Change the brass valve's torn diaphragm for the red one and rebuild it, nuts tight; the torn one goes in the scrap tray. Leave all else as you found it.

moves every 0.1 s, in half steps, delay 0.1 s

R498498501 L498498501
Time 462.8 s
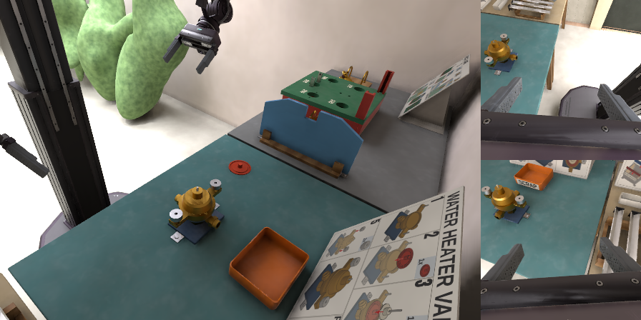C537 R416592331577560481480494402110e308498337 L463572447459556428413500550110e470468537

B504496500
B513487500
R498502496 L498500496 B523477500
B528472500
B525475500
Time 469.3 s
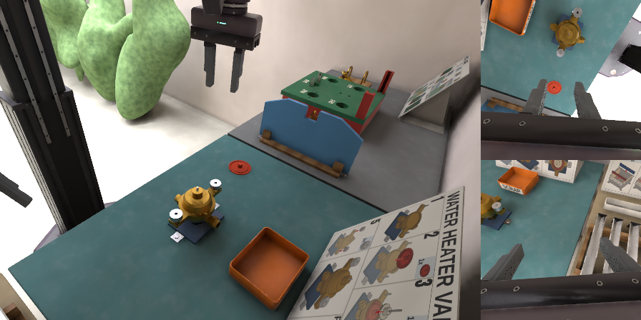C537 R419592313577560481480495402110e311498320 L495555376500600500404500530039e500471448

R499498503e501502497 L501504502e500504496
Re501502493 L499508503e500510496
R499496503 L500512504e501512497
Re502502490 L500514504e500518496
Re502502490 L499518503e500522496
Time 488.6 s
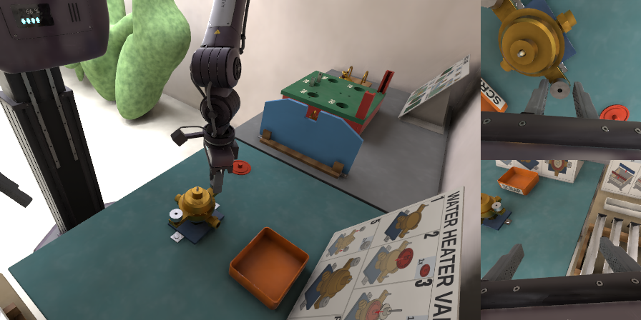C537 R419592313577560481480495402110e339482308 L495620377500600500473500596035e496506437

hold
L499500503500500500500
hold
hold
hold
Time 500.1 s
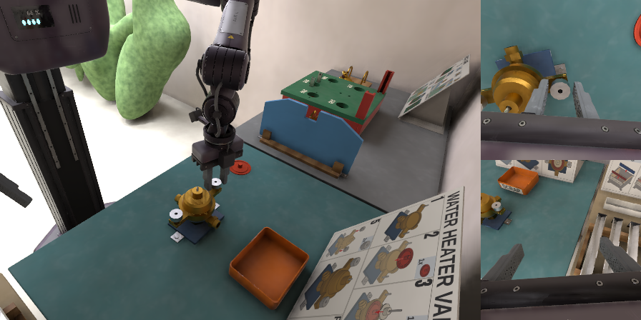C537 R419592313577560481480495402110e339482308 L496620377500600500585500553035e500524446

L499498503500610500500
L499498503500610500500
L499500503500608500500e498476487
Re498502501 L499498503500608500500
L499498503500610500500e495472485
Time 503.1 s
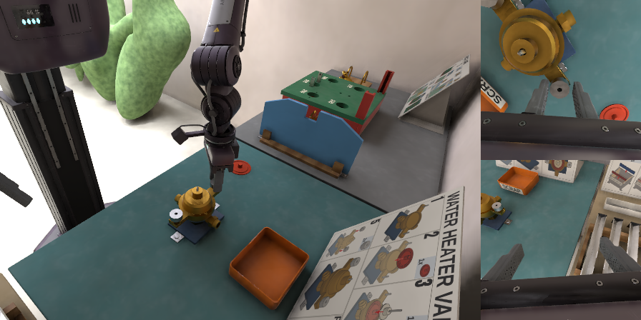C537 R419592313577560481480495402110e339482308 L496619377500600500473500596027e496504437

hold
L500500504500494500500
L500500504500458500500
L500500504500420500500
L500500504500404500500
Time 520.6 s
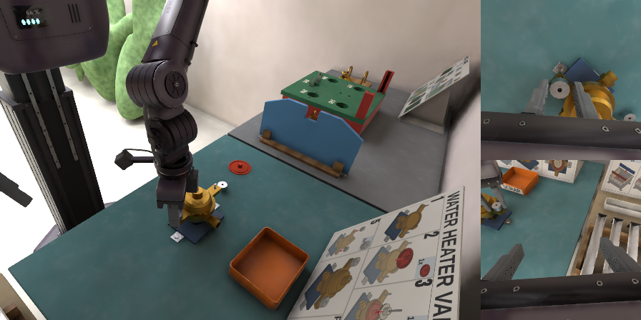C537 R419592313577560481480495402110e339482308 L477620350500600500502500600035e481505411

hold
L501498502498498501465
hold
L499498503500500500500
hold
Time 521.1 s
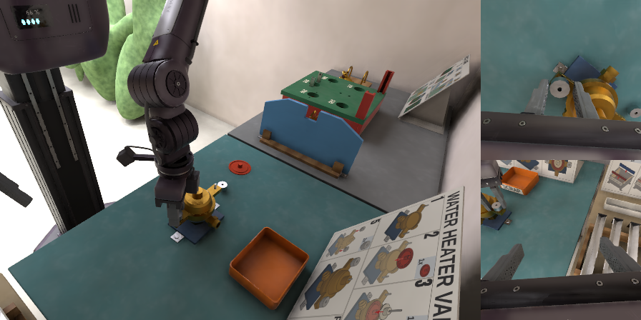C537 R419592313577560481480495402110e339482308 L477620350500600500506500600035e480504411

hold
hold
L498500505500492500500
L498500505500454500500
L498500505500412500500
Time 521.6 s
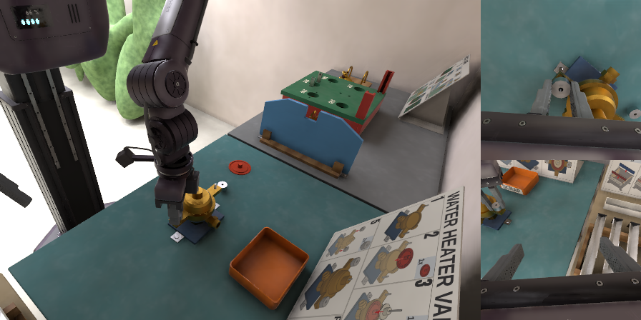C537 R419592313577560481480495402110e339482308 L477620350500600500499500600025e480504411

L498500505500392500500
L498500505500390500500
L498500505500390500500
L500500504500388500500
L500500504500388500500
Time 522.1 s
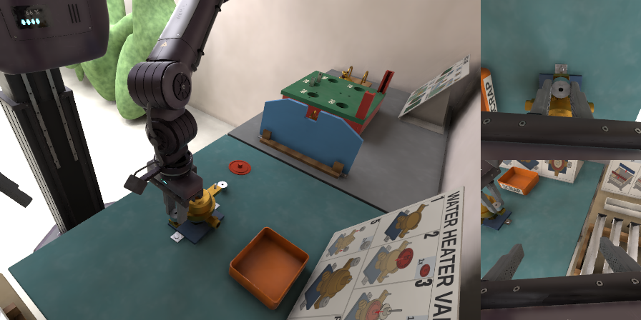C537 R419592313577560481480495402110e339482308 L477620350500600500415500553025e485512414

L500500504500388500500
L500500504500390500500
L500500504500390500500
L500500504498390501500
L500500504498390501500e502512504
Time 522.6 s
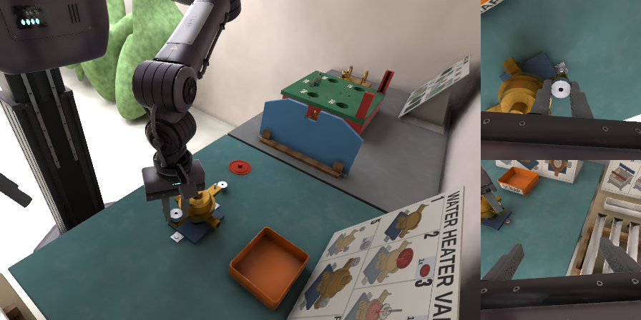C537 R419592313577560481480495402110e339482308 L476620350500600500412500452025e488521417

L502500504500392500500e496502497
L502500504500392500500e496500497
L503500505500390500500e497498495
L503500505500390500500e498502496
L503500505500390500500e498504496
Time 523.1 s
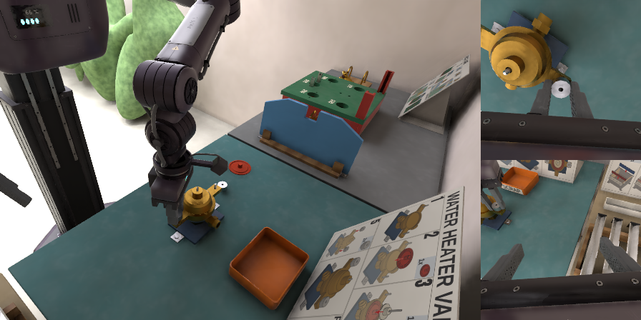C537 R419592313577560481480495402110e339482308 L476620350500600500497500400025e488523417

L503500505500390500500e497500499
L501500506500390500500e498504496
L501500506500390500500e498502496
L501500506500390500500e497498499
L501500506500390500500e497498499
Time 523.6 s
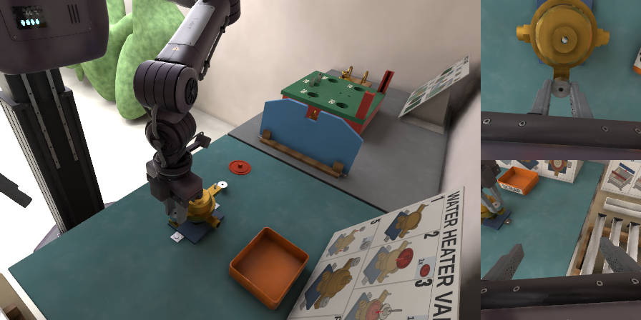C537 R419592313577560481480495402110e339482308 L476620349500600500585500448025e488523418

L501500506500392500500e498504496
L502500508500392500500e500508500
L501500506500390500500e497498499
L499500507500398500510
L499500507500438500500
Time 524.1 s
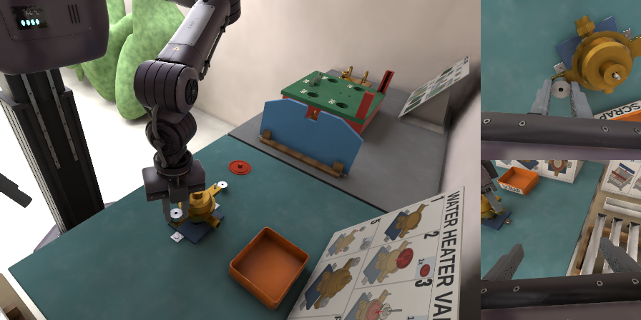C537 R419592313577560481480495402110e339482308 L476620349500600500588500547025e488523418

L499500507500478500500
hold
hold
hold
hold
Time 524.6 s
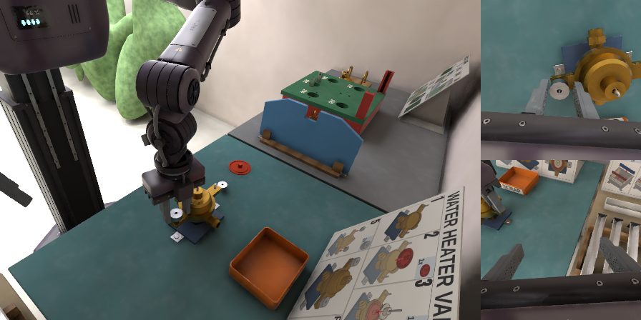C537 R419592314577560481480495402110e339482308 L477620350500600500578500563035e488525418

hold
hold
L499498503500548500500e495482494
L499498503500594500500
L499496503498608501500
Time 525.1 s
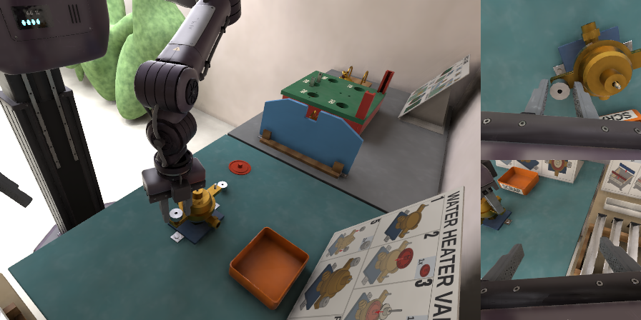C537 R419592313577560481480495402110e339482308 L476620350500600500591500541035e488523418

L499498503498608501500e493468490
L502498504500608500500
L501498502499608498500
L499500503499610498500
L499498503500610500500e482466482
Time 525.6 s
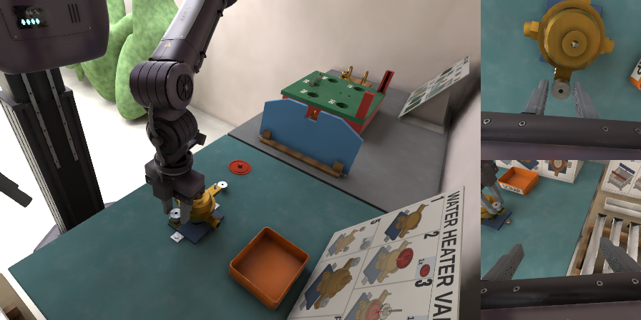C537 R419592313577560481480495402110e339482308 L477620350500600500582500442035e486515415

L499498503500610500500
L499498503500608500500e487482488
L499498503500608500500e492490493
L502498504500610500500e495496496
L499498503500610500500e499502498
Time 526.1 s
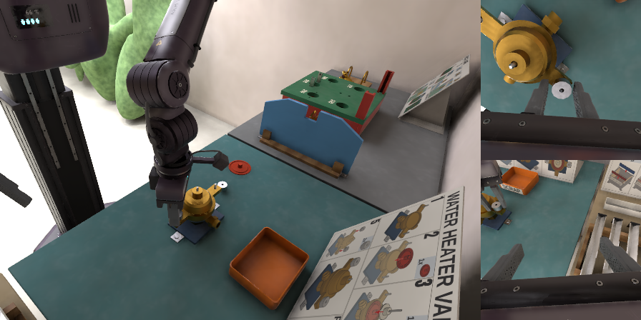C537 R419592313577560481480495402110e339482308 L477620350500600500491500400035e483508412

L499498503500608500500e499504498
L499500503500608500500e500504500
L499500503498610501500e499502498
L499498503498610501500e499500498
L499498503499608498500e499502498
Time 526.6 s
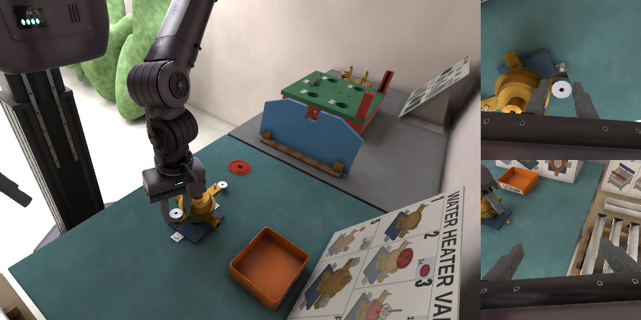C537 R419592313577560481480495402110e339482308 L477620350500600500409500458035e483508413

L499498503499608498500e499504498
L499498503500608500500e495498496
L501498502500610500500e499504498
L499498503500610500500e498506496
L500500504500610500500e498504496
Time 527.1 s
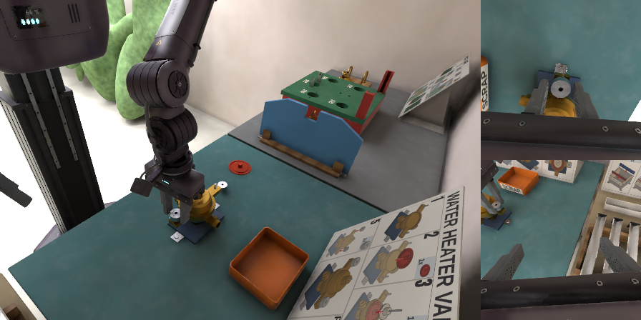C537 R419592313577560481480495402110e339482308 L477620350500600500418500558035e483507413

L499498503500610500500e499502498
L499498503500608500500
L499498503500602500500e487488488
L499498503500564500500
hold
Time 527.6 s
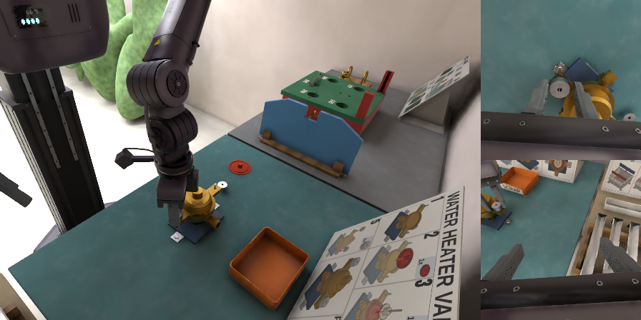C537 R419592313577560481480495402110e339482308 L476620350500600500502500600035e482505412

hold
L501498502500500500465
hold
hold
hold
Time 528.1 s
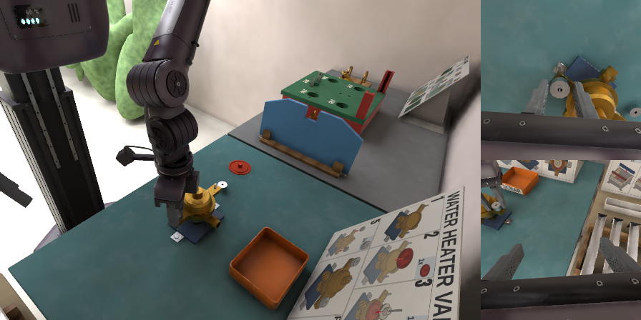C537 R419592313577560481480495402110e339482308 L477620350500600500506500600035e481505411

hold
hold
L499500507500492500500
L498500505500452500500
L498500505500412500500
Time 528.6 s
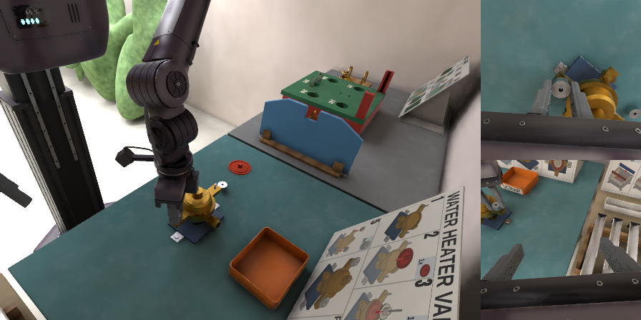C537 R419592313577560481480495402110e339482308 L477620350500600500499500600025e481505411

L498500505500394500500
L500500504500390500500
L500500504500390500500
L500500504500390500500
L500500504500390500500
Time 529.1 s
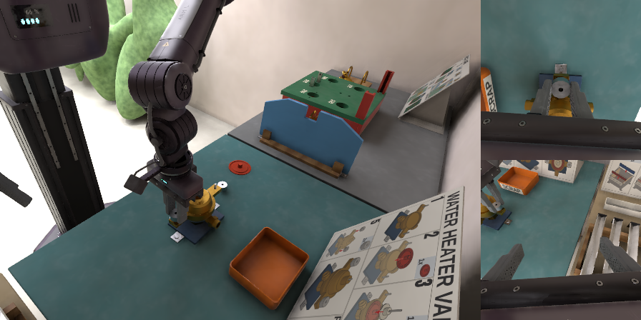C537 R419592313577560481480495402110e339482308 L476620350500600500415500553025e486514415

L500500504500390500500
L500500504500390500500
L500500504500390500500
L500500504500390500500e499512503
L500500504500390500500e497502499
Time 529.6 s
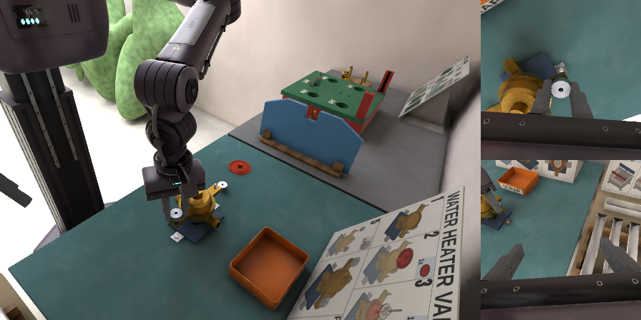C537 R419592313577560481480495402110e339482308 L476620350500600500412500452025e488523418

L501500506500392500500e498500496
L501500506500392500500e498502496
L501500506500390500500e498502496
L501500506500390500500e498504496
L501500506500390500500e498504496
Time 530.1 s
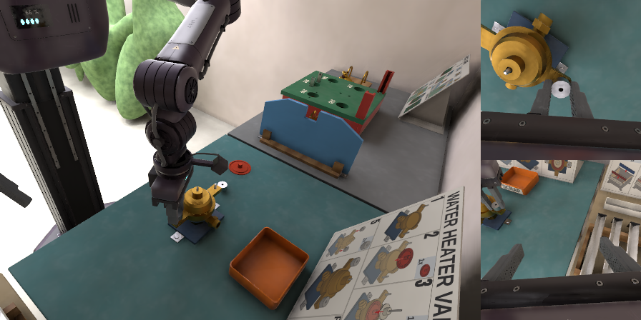C537 R419592313577560481480495402110e339482308 L476619350500600500497500400025e488523418

L501500506500390500500e497498495
L501500506500390500500e497498495
L501500506500392500500e498504496
L501500506500390500500e497498495
L501500506500390500500e497500499
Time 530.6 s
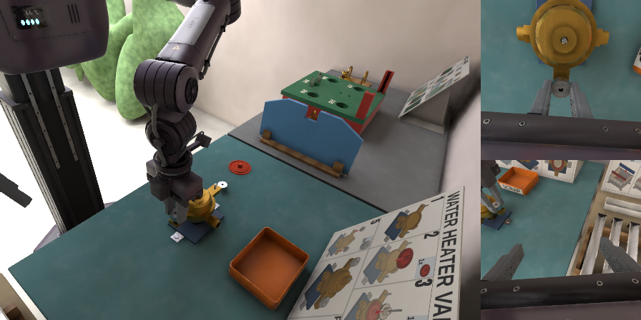C537 R419592313577560481480495402110e339482308 L476619350500600500585500447025e488523418

L501500506500390500500e498506496
L501500506500390500500e497500499
L501500506500392500500e498506496
L501500506500398500510
L501500506500436500500
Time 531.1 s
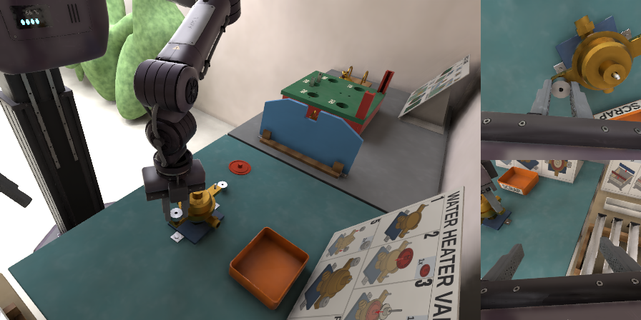C537 R419592313577560481480495402110e339482308 L476619350500600500588500547025e488523418

hold
L499500507500498500500
hold
L499498503
hold
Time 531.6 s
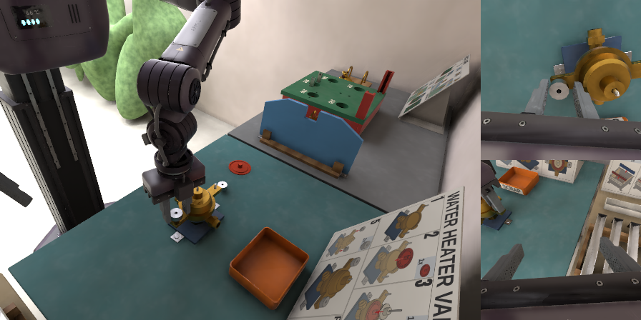C537 R419592314577560481480495402110e339482308 L477620350500600500578500562035e488525419

hold
hold
hold
hold
L499498503500546500500e495482494
L499498503500592500500
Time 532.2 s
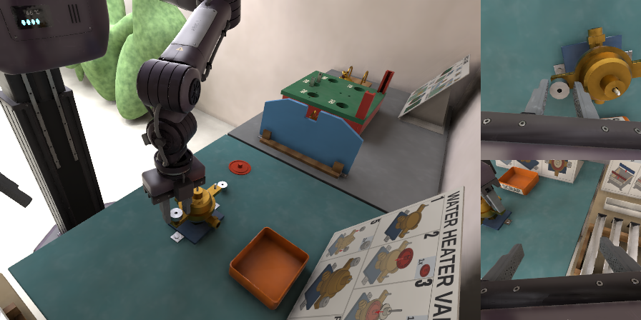C537 R419592313577560481480495402110e339482308 L477619350500600500578500562035e488525419

L499498503500608500500
L499500503500610500500e494472488
L499498503498610501500
L499498503500608500500
L499498503499608498500e485468483
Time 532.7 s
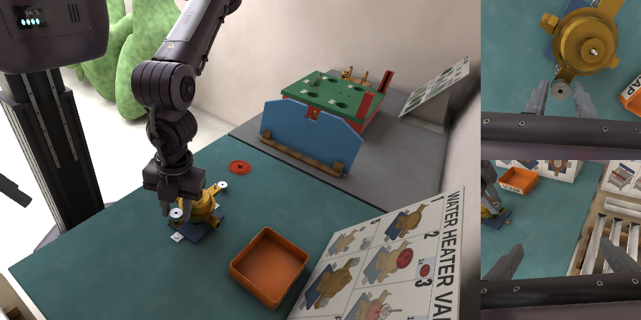C537 R419592313577560481480495402110e339482308 L476620350500600500595500470035e487517416

L499498503500610500500
L500498504500610500500
L499498503500608500500
L501498502500608500500
L499498503498610501500e492490493
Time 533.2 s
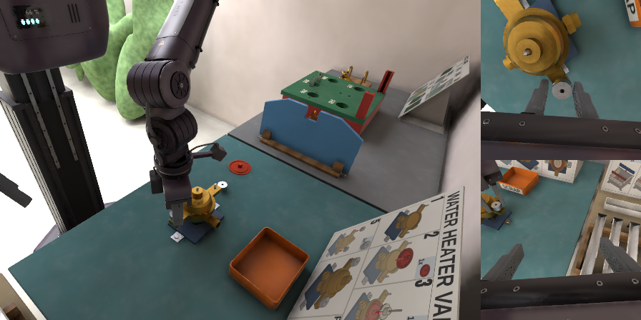C537 R419592313577560481480495402110e339482308 L476620350500600500522500402035e483509413

L500498504498610501500e500500500
L502498504499608498500e503508501
L501498502499608498500e498504496
L499500503500610500500e498504496
L499498503500610500500e498506496
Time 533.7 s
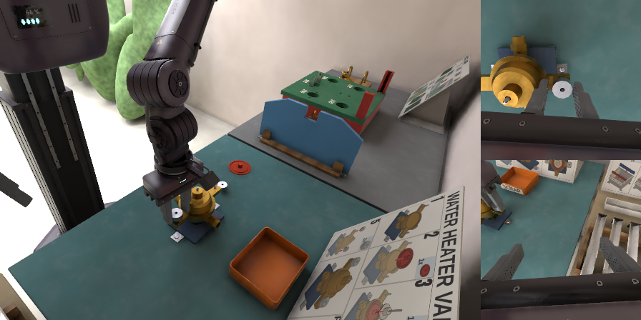C537 R419592313577560481480495402110e339482308 L477619350500600500427500432035e483507413

L499498503500608500500e495498496
L499498503500608500500e495498496
L499498503500610500500e499504498
L499500503500610500500e503508501
L499498503500608500500e498504496
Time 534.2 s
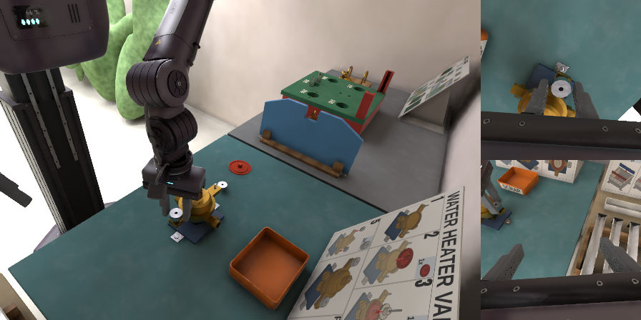C537 R419592313577560481480495402110e339482308 L477619350500600500405500530035e483507412

L499498503500610500500e495498496
L499498503500610500500e495500494
L499498503500608500500
L499500503500602500500
L499500503500564500500
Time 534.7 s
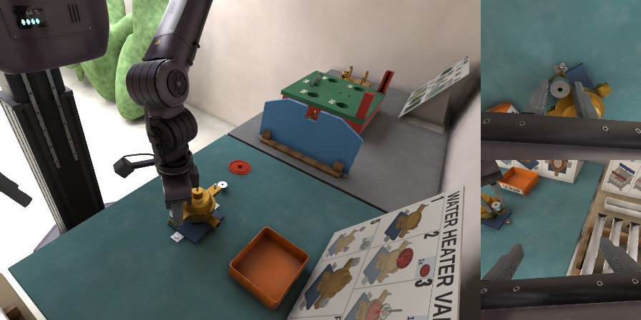C537 R419592313577560481480495402110e339482308 L477619350500600500478500597035e482505412

hold
L500498504
L500498504500500500465
L499498503
hold
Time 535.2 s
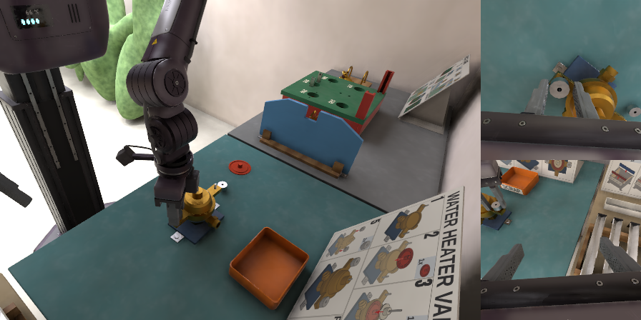C537 R419592313577560481480495402110e339482308 L477620350500600500506500600035e480503411

hold
hold
hold
L500498504500492500500
L500498504500452500500
